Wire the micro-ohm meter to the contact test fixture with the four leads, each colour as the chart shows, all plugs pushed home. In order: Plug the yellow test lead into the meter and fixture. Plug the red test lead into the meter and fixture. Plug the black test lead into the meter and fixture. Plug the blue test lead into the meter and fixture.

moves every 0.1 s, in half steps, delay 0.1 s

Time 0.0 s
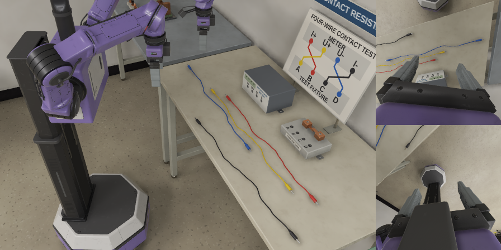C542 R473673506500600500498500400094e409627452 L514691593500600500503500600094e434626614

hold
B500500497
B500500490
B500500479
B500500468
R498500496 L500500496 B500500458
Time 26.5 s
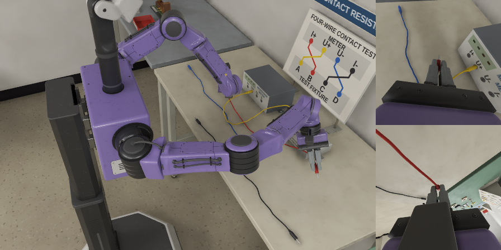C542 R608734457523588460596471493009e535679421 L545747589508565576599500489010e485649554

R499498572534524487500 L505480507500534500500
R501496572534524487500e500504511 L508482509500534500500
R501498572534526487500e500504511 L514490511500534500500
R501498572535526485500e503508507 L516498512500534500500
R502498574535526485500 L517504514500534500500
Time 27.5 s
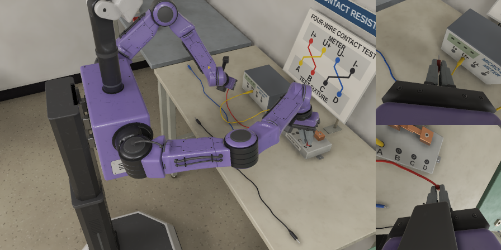C542 R609733489534594496576470442009e536679427 L550745593544564563582501442010e477641564

R502496574535526485500 L516514506499534498500
R502498574533524486500 L516516506499534498500
R500500574533524486500 L518516505500534500500
R502504574536524487500 L518516505500534500500
R503512571536526487500 L517514504500534500500
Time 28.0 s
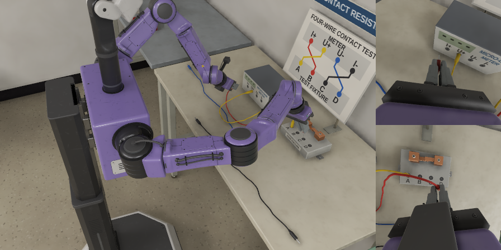C542 R609732505545589512560480423009e536680430 L554748595559564549564500423010e475643572

R504522568536526487500e500520520 L517514504500534500500
R503536556531524486500e500524515 L518512505500532500500
R501544541529520487500e502530505 L521510508500528500500
R500544524520514491500 L521506508499520498500
R500538509513508494500 L520504506
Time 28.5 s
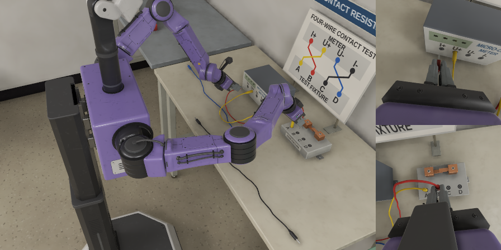C542 R610738519556579524543496410009e536684434 L558751596569564534544501410010e471648583

R499524503 L514500503
R499512498 L507500501500500500500
hold
hold
hold
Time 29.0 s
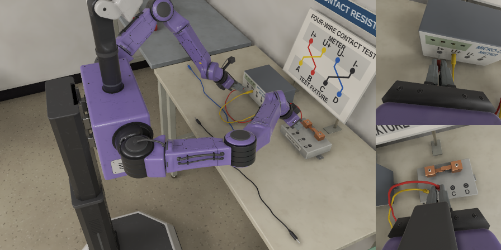C542 R609743520559576526540500408009e536686434 L561751597570564531540500408010e471650585

L500498500
hold
L500498500
L498498501
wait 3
R500504500 L505500502
R500510500 L510500502
R500514500 L512500503
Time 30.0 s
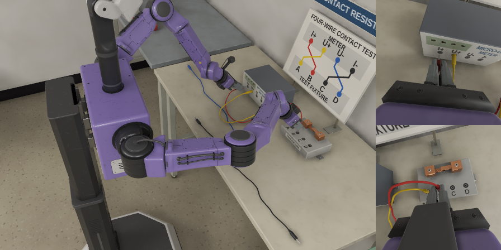C542 R609743520559576526540500408009e536686434 L561751597570564531540500408010e471649585

R500516500 L515500504
R500514500 L513500505
R500512500 L513500505
R500508500
hold
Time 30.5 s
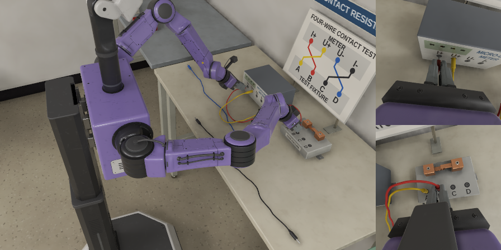C542 R609746520559576526540500408009e536687435 L564751598570564531540500408010e473650584

hold
hold
R501514502499500503500 L513500505
R501526502 L524500509501500497500
R503536501498500505500 L530500513
R503538503497500508500 L532502514504500494500
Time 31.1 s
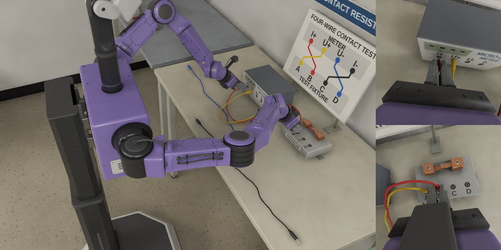C542 R609748520559576526540500408009e536688436 L565751599570564531540500408010e474651583

R503534503
R503530503
R503516503499500503500 L513500505501500497500
R503508501 L508500503500500500500
R503502501500500500500e501506493 L503500501
